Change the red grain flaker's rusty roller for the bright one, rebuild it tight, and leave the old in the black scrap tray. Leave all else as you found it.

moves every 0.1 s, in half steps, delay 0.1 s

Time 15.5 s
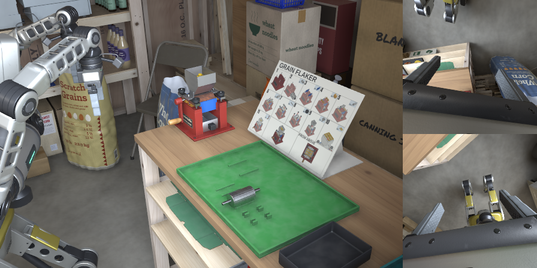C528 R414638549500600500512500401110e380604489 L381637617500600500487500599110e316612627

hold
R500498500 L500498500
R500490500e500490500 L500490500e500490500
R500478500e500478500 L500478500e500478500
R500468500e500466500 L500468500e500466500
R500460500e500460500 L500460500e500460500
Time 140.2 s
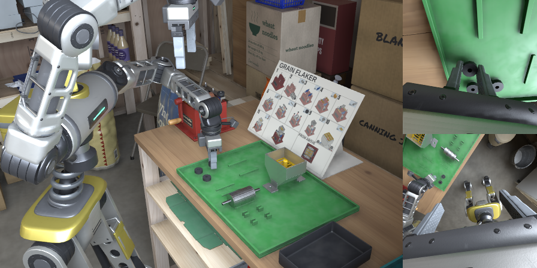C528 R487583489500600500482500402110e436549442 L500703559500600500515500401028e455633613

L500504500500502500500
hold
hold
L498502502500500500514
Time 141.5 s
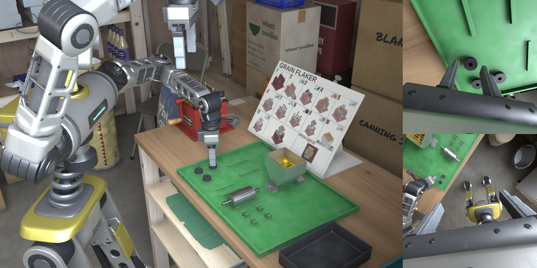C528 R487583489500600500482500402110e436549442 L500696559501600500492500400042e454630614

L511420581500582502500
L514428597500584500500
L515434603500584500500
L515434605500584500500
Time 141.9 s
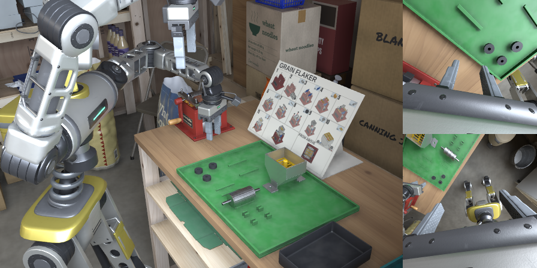C528 R487583489500600500482500402110e436549442 L502679575500600500439500421042e445618619

L516434607500584500500
L514436607502584500500
L514442609502584500500
L516450611502584502500
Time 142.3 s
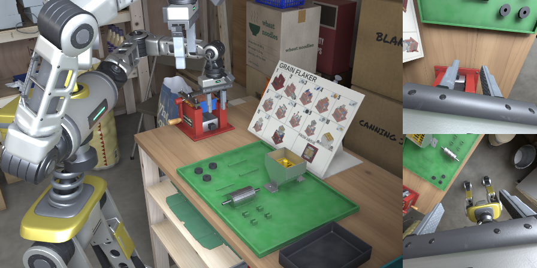C528 R487583489500600500482500402110e437549442 L506665598501600500404500471042e437610621

L517464615502584502500
L517480617500584500500
L516500609500580500500
L513520589502574500500
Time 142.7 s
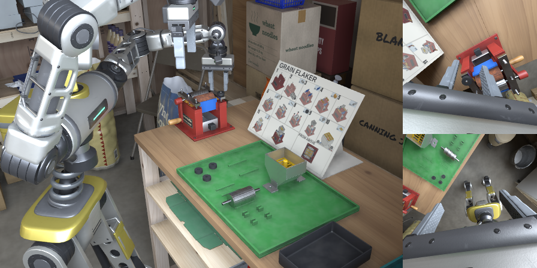C528 R487583489500600500482500402110e436549442 L509657622500600499405500531042e438611621

L510538559504566499500
L505554532504558499500
L502554510502544500500
L500540502500528500500
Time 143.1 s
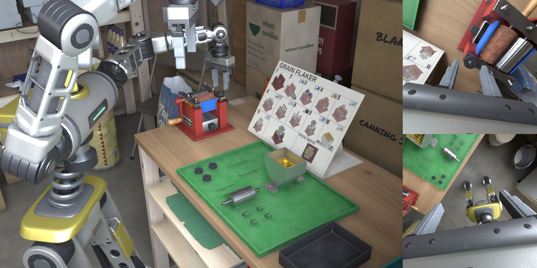C528 R487583489500600500482500402110e436549442 L511664636500600500431500572042e441613620

L500524500500514500500
L502510500502506500500
hold
L500500498500500500500
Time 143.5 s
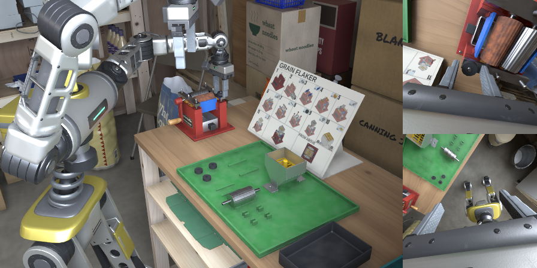C528 R487583489500600500482500402110e436549442 L511670636500600500441500581042e441614620

hold
hold
L500500500500500500460
L500500500500500500460
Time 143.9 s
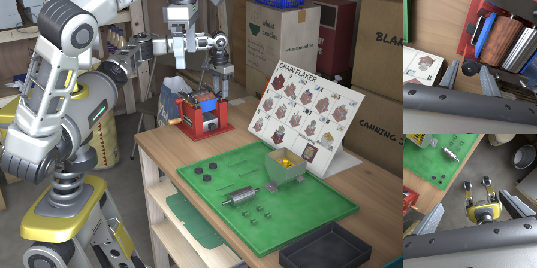C528 R487583489500600500482500402110e436549442 L511670636500600500441500581042e441614620

L500500500500500500467
hold
L500500500500474500500
L500500500500428500500
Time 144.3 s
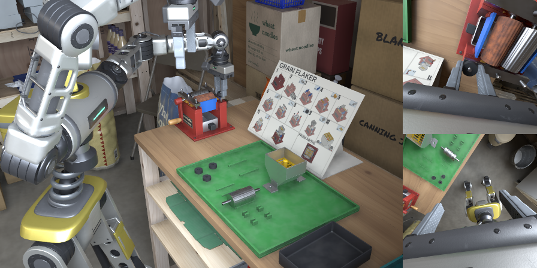C528 R487583489500600500482500402110e436549442 L511670636500600500440500580028e441614620

L500500500500396500500
L500498500500386500500
L500498500500382500500
L500498500500380500500
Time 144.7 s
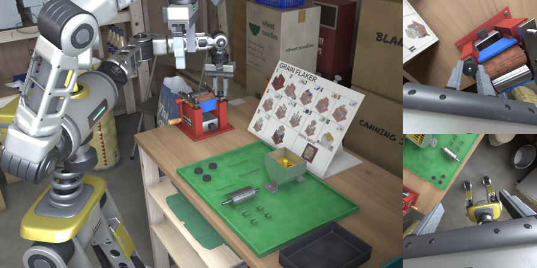C528 R487583489500600500482500402110e436549442 L511670636500600500402500519026e441614620

L502498500500382498500
L502498500500384498500
L502498500500384498500
L502498500500384498500
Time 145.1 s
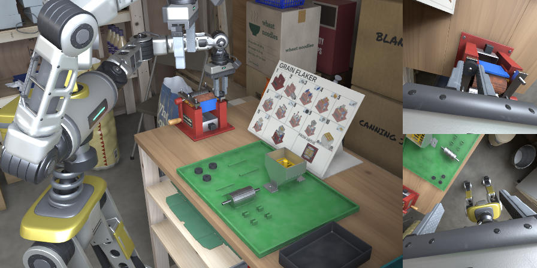C528 R487583489500600500482500402110e436549442 L511670636500600500422500437026e441614620

L502498500500384498500
L502498500500382498500
L502498500500382498500
L502498502500384498500
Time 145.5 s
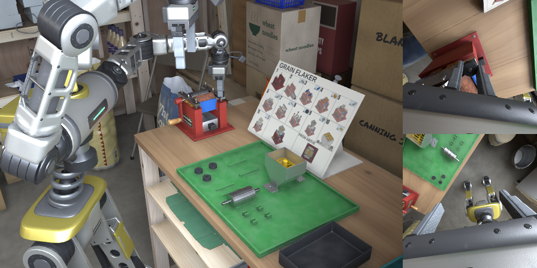C528 R487583489500600500482500402110e436549442 L511670636500600500497500400026e441613620

L502498502500384500500
L502498502500382500500
L502498502502382498500
L502498502502384500500
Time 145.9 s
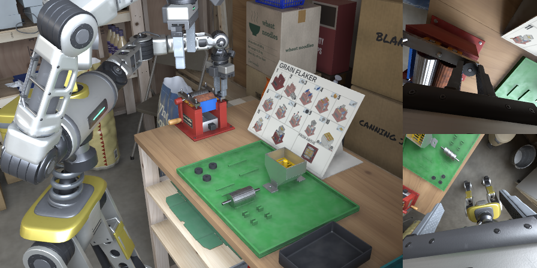C528 R487583489500600500482500402110e436549442 L511669636500600500574500432026e441613620

L500498502500384500500
L500498502502382500500
L500496502502382500500
L500496502500384500500
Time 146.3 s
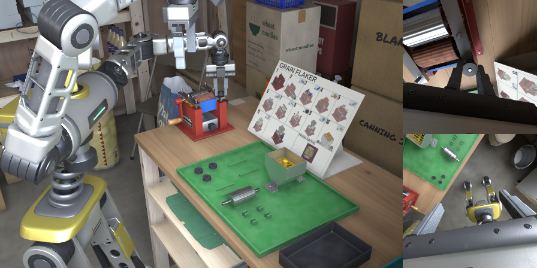C528 R487583489500600500482500402110e436549442 L511669636500600500599500512026e441613620

L500496502500384500500
L500496502502384500500
L498496502500382500500
L498496500500382500500
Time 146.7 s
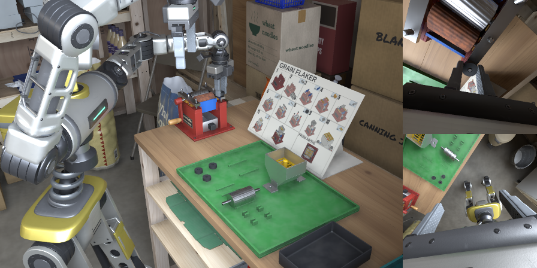C528 R487583489500600500482500402110e436549442 L511669636500600500557500582026e441613620

L498496500500408500500
L498496500500456500500
L498496500500488500500
hold
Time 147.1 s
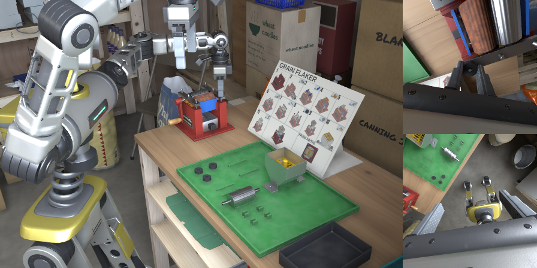C528 R487583489500600500482500402110e436549442 L511669636500600500508500600026e441613620

hold
L498496500500500500511
hold
hold
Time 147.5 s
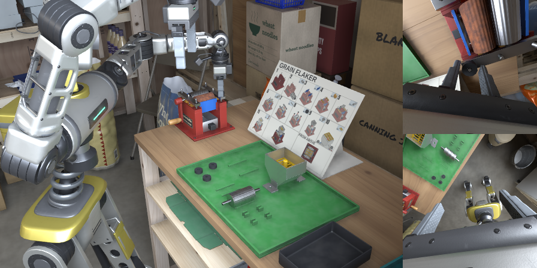C528 R487583489500600500482500402110e436549442 L511669636500600500507500600037e441613620

hold
L502502500500528500500
L500502500500576500500
L500500500500608500500
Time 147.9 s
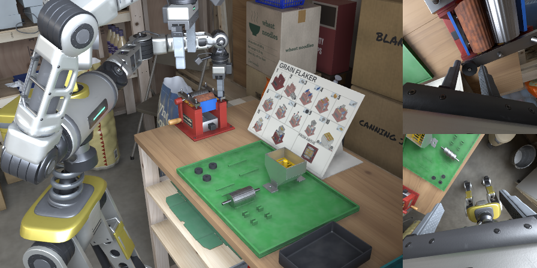C528 R487583489500600500482500402110e436549442 L511669636500600500522500598037e441613620

L500500500500620500500
L500500498502622500500
L500500500502622500500
L500500500500622500500
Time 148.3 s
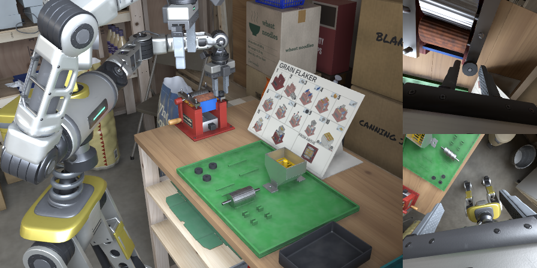C528 R487583489500600500482500402110e436549442 L511669636500600500589500546037e441613620

L500500500500622500500
L500500500500622500500
L500500500500622500500
L500500500500622500500
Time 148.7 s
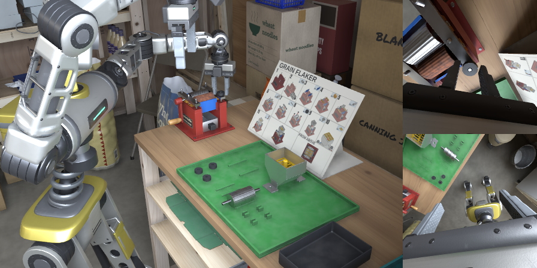C528 R487583489500600500482500402110e436549442 L511669636500600500591500459037e441613620

L500500500502622500500
L500500500502620500500
L500500500500620500500
L500500500500622500500
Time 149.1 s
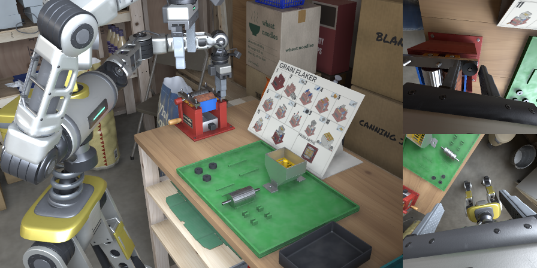C528 R487583489500600500482500402110e436549442 L511669636500600500525500403037e441612620

L500500500500622500500
L500500500500622500500
L500500500500622500500
L500500500500622500500
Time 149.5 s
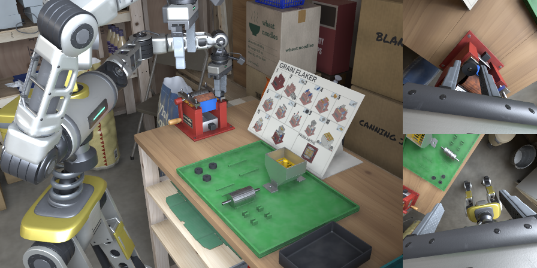C528 R487583489500600500482500402110e436549442 L511669636500600500440500420037e441612620

L500500500500622500500
L500500500500622500500
L500500500500622500500
L500500500500622500500
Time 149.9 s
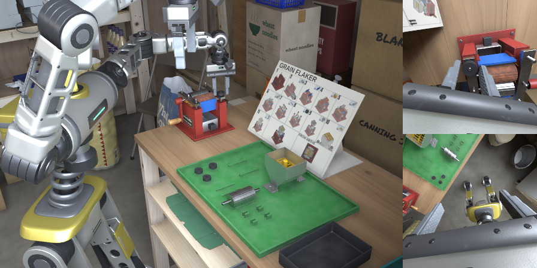C528 R487583489500600500482500402110e436549442 L511669636500600500400500497037e441612620

L500500500500620500500
L500500500502620500500
L500500500502622500500
L500500500500596502500
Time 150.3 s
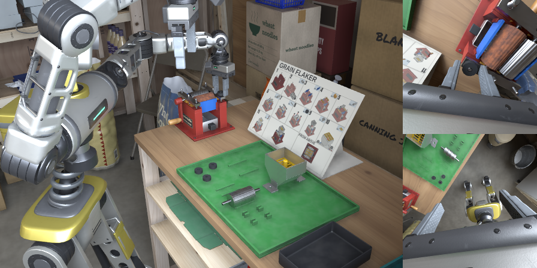C528 R487583489500600500482500402110e436549442 L511669636501600500435500576037e441612620

L500500500500548502500
hold
hold
hold
L500500500500500500463
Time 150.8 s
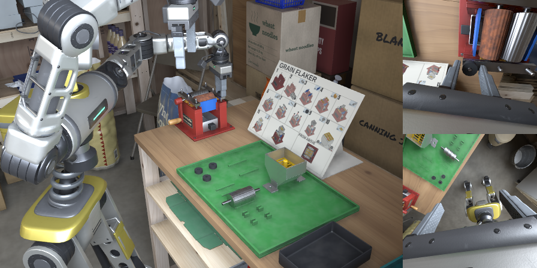C528 R487583489500600500482500402110e436549442 L511669636500600500463500593037e441613620

hold
hold
hold
L500500500500472500500
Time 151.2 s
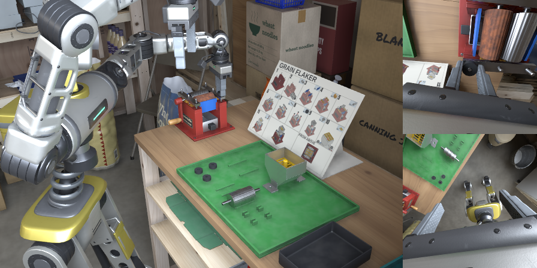C528 R487583489500600500482500402110e436549442 L511669636500600500463500593028e441613620

L500500500500426500500
L500500500500392500500
L500500500500380498500
L500500500500378498500
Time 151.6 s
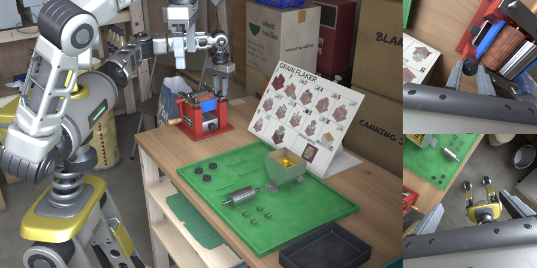C528 R487583489500600500482500402110e436549442 L511669636500600500419500558028e441613620

L500500500500378500500
L500500500500378500500
L500500500500378498500
L500500500500378498500
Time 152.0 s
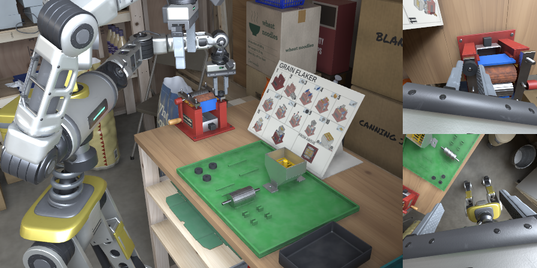C528 R487583489500600500482500402110e436549442 L511669636500600500404500472028e441613620

L500500500500378500500
L500500500500378500500
L500500500500378500500
L500500500500378500500
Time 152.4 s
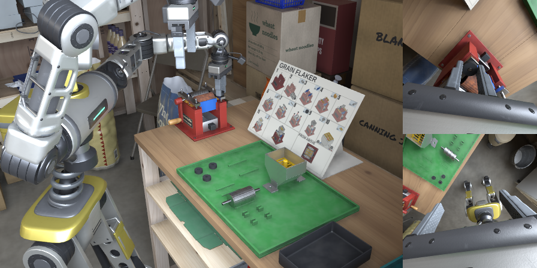C528 R487583489500600500482500402110e436549442 L511669636500600500462500408028e441612620

L500500500500378500500
L500500500500378500500
L500500500500378500500
L500500500502378500500
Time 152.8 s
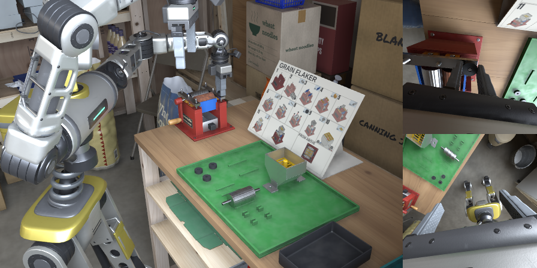C528 R487583489500600500482500402110e436549442 L511669636500600500548500412028e441612620

L500500500500378500500e498504502
L500500500500378500500
L500500500500378500500
L500500500500378500500
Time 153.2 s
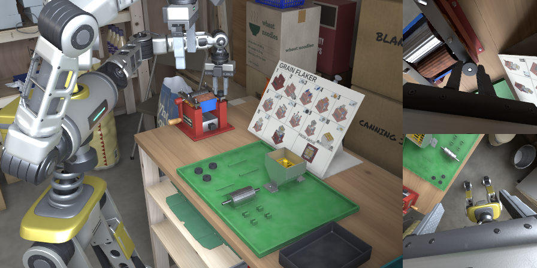C528 R487583489500600500482500402110e437549442 L511669636500600500599500483028e441613620

L500500500500378500500
L500500500500378500500
L500500500500378500500
L500500500500378500500
